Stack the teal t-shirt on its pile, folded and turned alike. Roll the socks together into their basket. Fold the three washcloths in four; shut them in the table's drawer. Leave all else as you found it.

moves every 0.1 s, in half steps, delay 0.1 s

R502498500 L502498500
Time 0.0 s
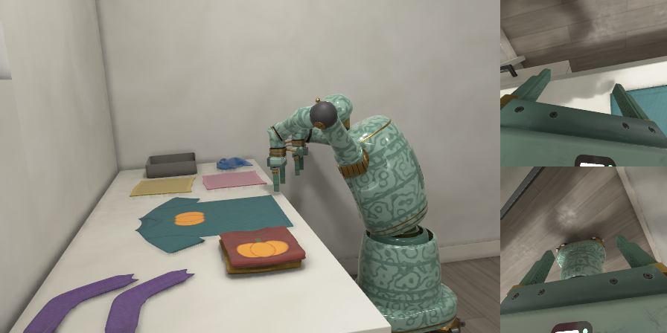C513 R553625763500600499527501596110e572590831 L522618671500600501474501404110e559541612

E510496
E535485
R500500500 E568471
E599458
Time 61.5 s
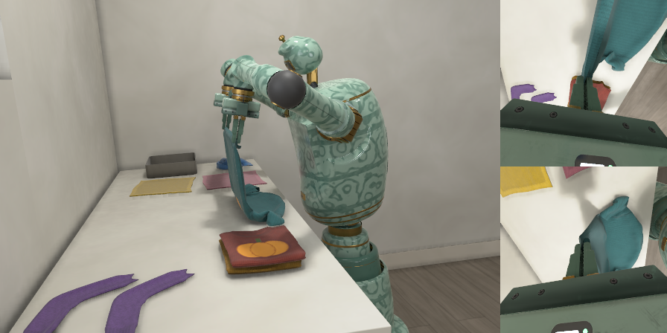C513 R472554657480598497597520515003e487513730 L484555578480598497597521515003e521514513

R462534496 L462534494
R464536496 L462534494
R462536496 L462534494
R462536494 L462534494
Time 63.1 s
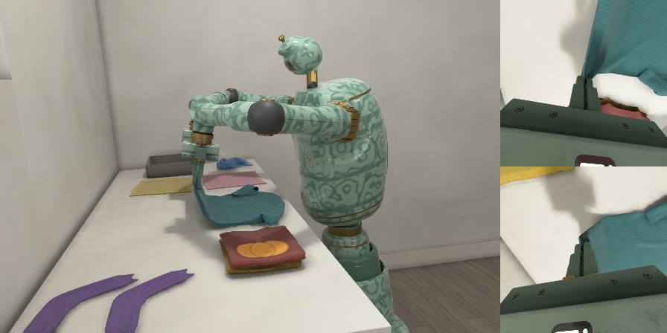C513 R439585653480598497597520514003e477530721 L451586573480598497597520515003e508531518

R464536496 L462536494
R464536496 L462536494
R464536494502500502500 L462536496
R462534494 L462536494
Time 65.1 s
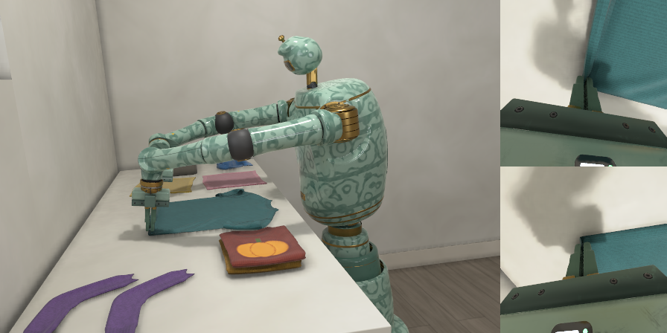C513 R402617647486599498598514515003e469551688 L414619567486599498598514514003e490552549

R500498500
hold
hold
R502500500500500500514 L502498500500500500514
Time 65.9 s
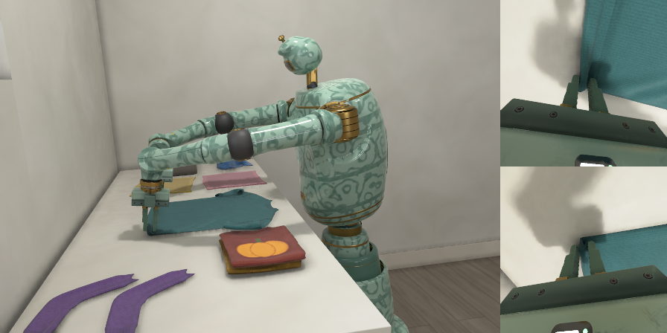C513 R402617647486599498598514515017e469551687 L413619567486599498598514514017e490552549

R500496500 L500498500
R496492501 L496492499498500502500
R489472502497500504500 L491472494497500504500
R485452504497500506500 L489452490499500506500
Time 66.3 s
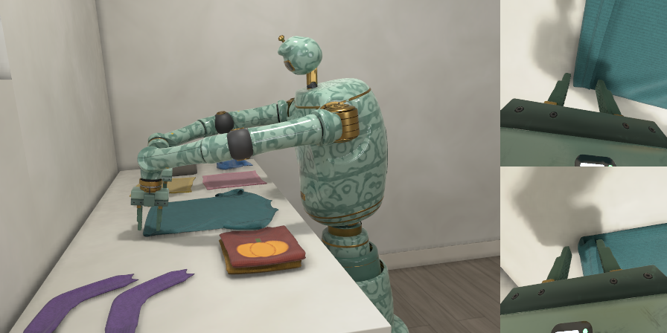C513 R401616647486599498598514515045e469551687 L413618567486599498598515514045e490551550

R491444509 L496444489
R502448511500500502500 L506446491500498502500
R512454514 L515450492
R520456517 L524452492
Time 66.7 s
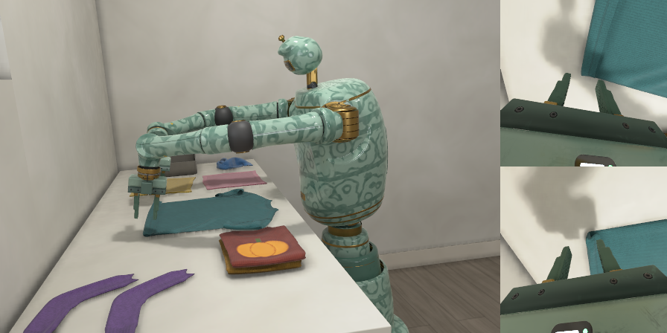C513 R400605649483599497597517515045e469545690 L412607565483599497597517515045e490546546

R529458519 L534452489
R535460520 L540456490
R531470519 L538466492500500500500
R526480514 L529478497
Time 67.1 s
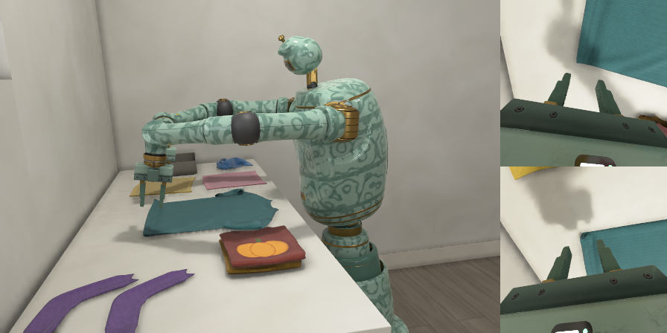C513 R406597652483598497597518515045e469539700 L419597563483598497597518515045e494539537

R515490508 L516488499
hold
hold
hold
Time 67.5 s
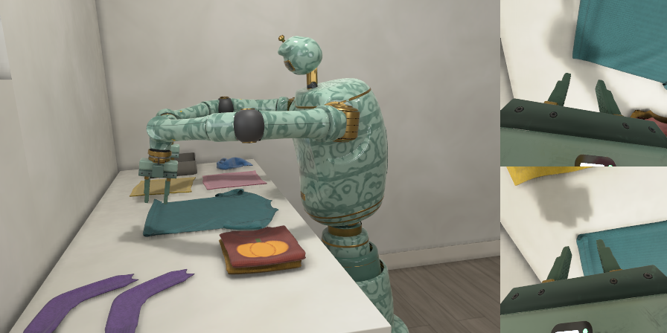C513 R408595654483598497597517515045e470537705 L422595563483598497597518515045e497537533

E500508
L502498500 E500529
E500552
E500561
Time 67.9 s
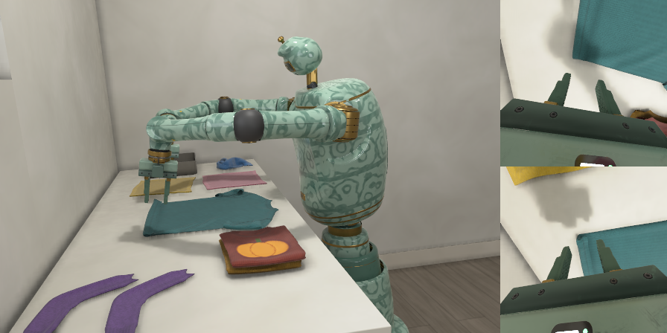C513 R408595654483599497597517515045e470537705 L422595563483598497597517515045e497537533

E500549
hold
hold
hold
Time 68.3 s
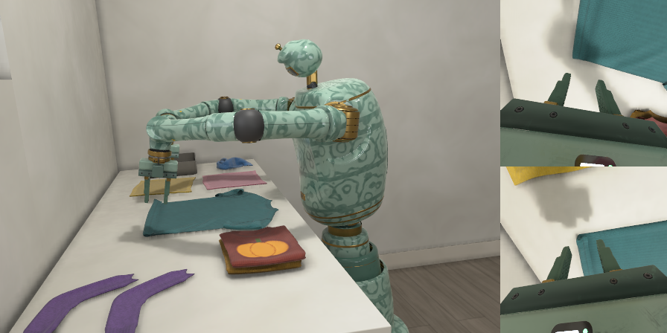C513 R408595654483599497597517515045e470537705 L422595563483598497597517515045e497537533

hold
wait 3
B500505493
B501516480
B502529463
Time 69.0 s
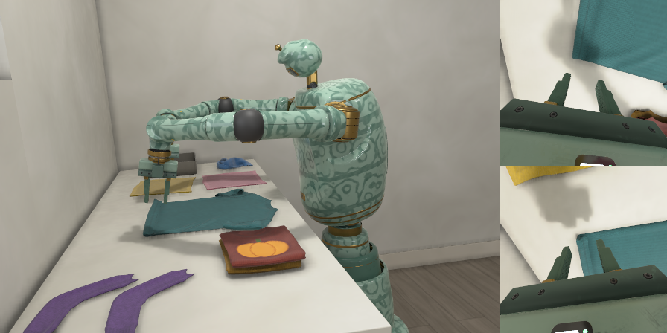C513 R408595655483599497598517514045e471537705 L421595563483598497597517514045e496537532

B503540449
B503549438
B504553432
B504554430
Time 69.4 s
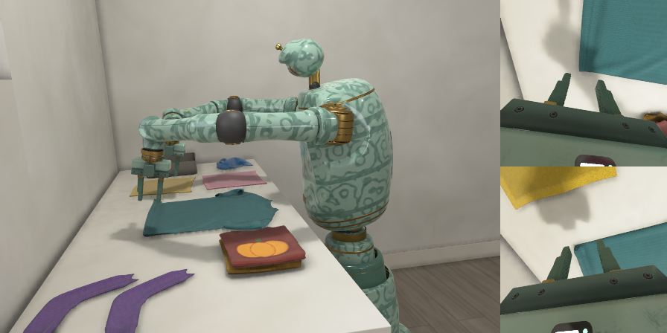C513 R414595662483599500599517500045e483537704 L414595570483598499598517501045e484537529

B504551435
B504545443
B503535455
B501523471
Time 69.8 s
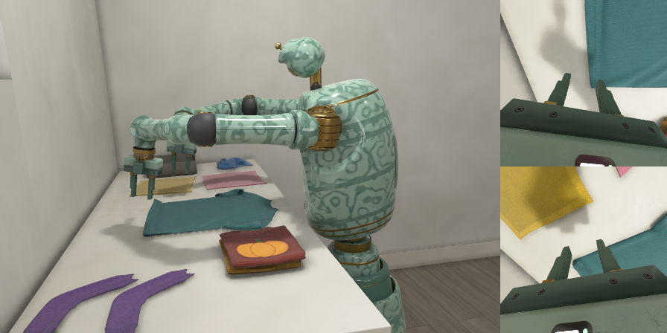C513 R423595672483599503597517482045e499537699 L406595581483598503597517482045e466537528

B500510487
hold
hold
hold
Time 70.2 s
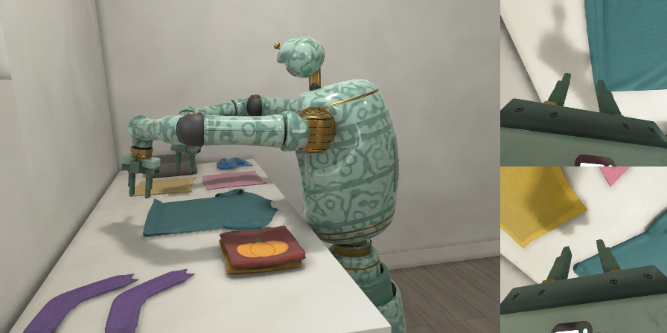C513 R426595674483599504596517476045e503537698 L404595585483598504596517477045e462537528

hold
hold
hold
R517496486500504498500 L507498494500504498500
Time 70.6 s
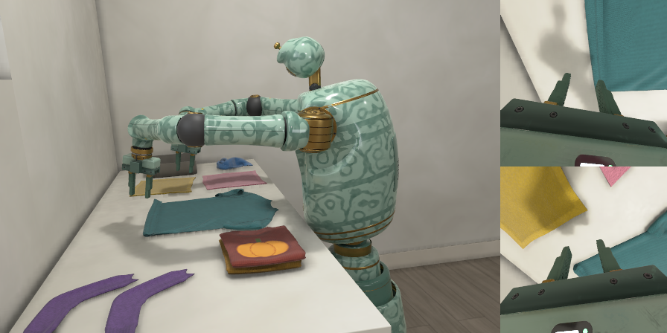C513 R426595674483599504596517476045e503537698 L404595585483598504596517477045e462537528

R535494467500510498500 L513500487500510498497
R552492449497514497500 L520500479497514497500
R561492436497518497497 L525500474497518495500
R566494431497520495500 L525500474497520495500
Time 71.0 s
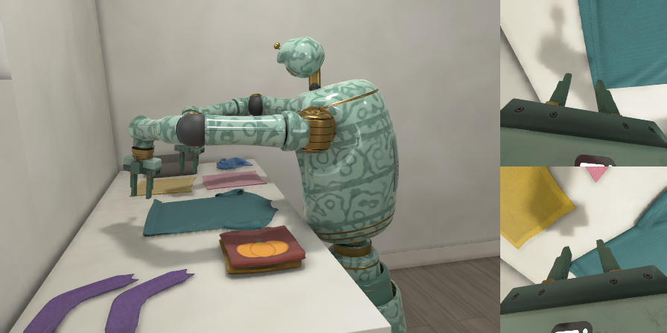C513 R432594668485599504594515470045e505536700 L406595582485599504594516471042e462536525

R565494429497520495500 L523502474497518495500
R563494429497518495500 L523504476497518495500
R563496427496518493500 L521504476499520494497
R561496426496520493500 L519504477499520494500
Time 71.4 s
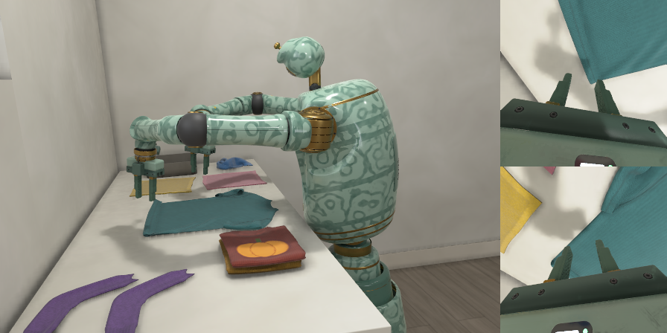C513 R446593654489599504590512457042e505534700 L411596577489599503590512457042e463536519

R559496426497520495500 L518506481496520493500
R557496427495520495500 L516506482496518493500
R554498425495520495500 L515506484497518495500
R552498424497518495500 L513506487497520495500
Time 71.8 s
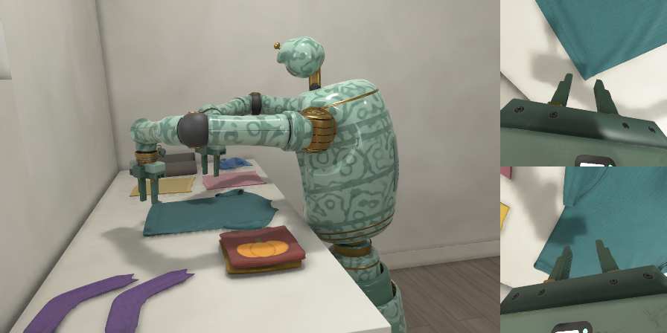C513 R458593638493600503583507444042e502535696 L414597573494600503583507444039e464535516

R552498424496518493497 L511508487497520495496
R550498424496520493497 L508508490497518495500
R546500425497520495500 L506508492497520495500
R543500422497522497500 L505508497497522497500
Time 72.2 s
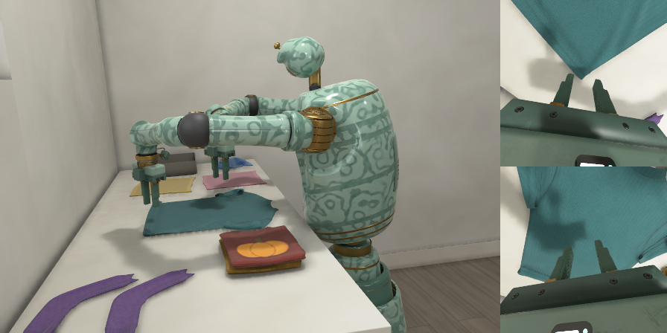C513 R469593622498600501574502433039e498536688 L416599570498600501574502433035e465535514

R541502422498526499500 L504508499500526498500
R539508423498528500500 L502510500500530498500
R539514423500530500500 L500514500500532500497
R537520423500532500500e484534432 L500518500500532500500
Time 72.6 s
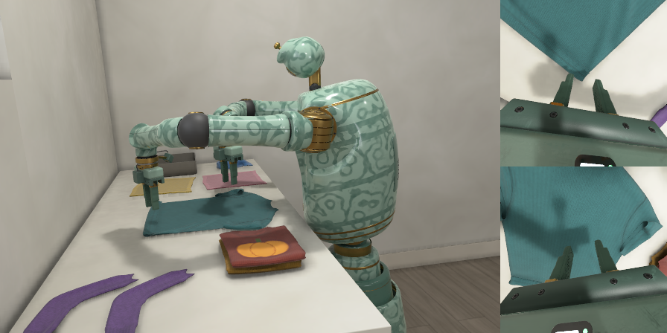C513 R477594606500600500560500420039e493540676 L417601569500600500560500420035e464536515

R537526421498534500500 L500520500500532500500
R534530420498532500500 L500520500500532500500
R532532420500532500500 L500522500500532500500
R532534420500532502500 L498522499500532500500
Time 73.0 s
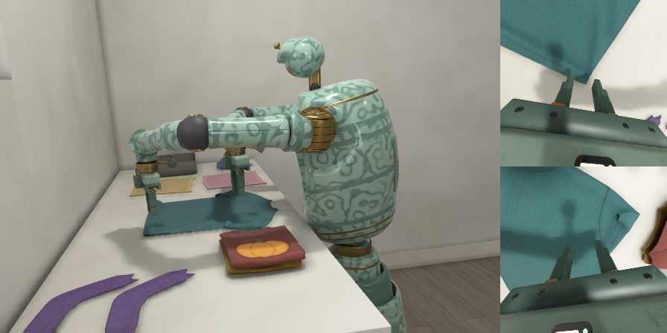C513 R485599589500600500540500408039e490547661 L417606569500600500539500408032e464537516

R531536423499530502500 L496522499500530500500
R522528437498524500500 L498518500500524500500
R515520457498518500500 L498514500500518500500
R509510477
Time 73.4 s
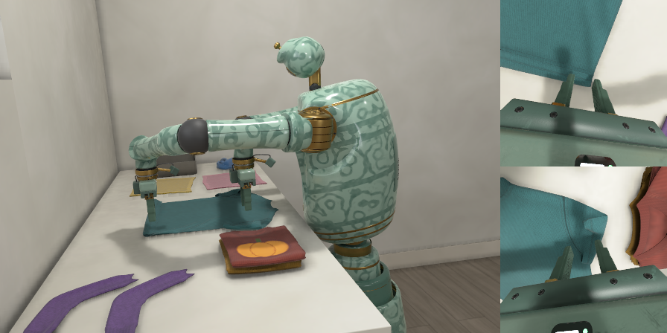C513 R490606573500600501519500402039e491553645 L416610569500600500519500402032e464540517

hold
hold
hold
hold
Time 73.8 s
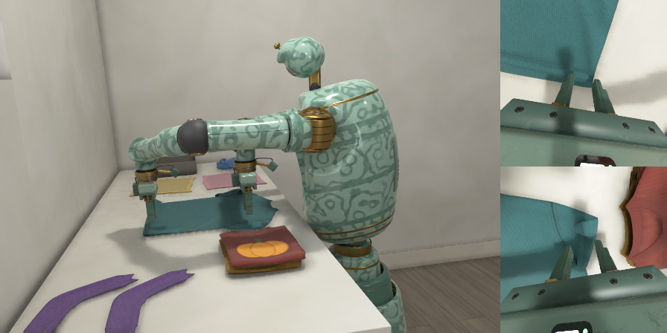C513 R491608570500600500515500401039e491554642 L416611569500600500515500401032e463540517

R502506501 L500504500
R506512501 L498508500
R509518502 L498514500
R511522502 L496518499
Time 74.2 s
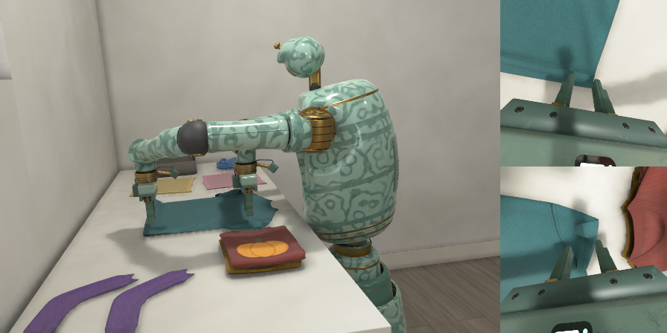C513 R492609570500600500515500401039e491555643 L415613569500600500515500401032e463541517

R511526502 L496520499500502502500
R511526502 L496518499
R511526504 L496518501
R511524502 L494518501
